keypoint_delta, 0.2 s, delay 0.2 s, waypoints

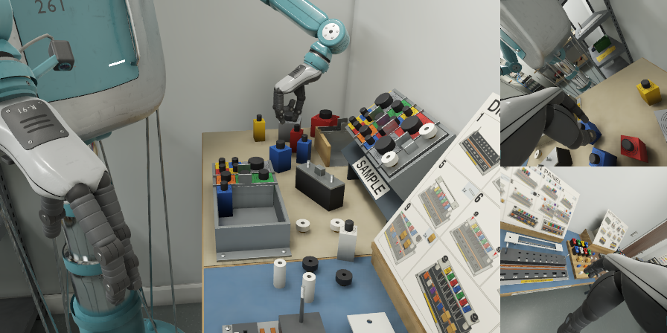R -147 240 302, 0 100 0, 77 0 -64, 96, tips 15 -12 123, 21 106 124, 4 106 125. L 93 395 1024, -1 100 0, 91 1 40, 8, tips 15 -31 124, 15 -63 125, 6 -43 74. Base. Camera 512, 0 46 89, 100 1 0

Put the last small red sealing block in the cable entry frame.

R500500500 L527512550503499501504500499t500500500i500500500m500500500 B500500500
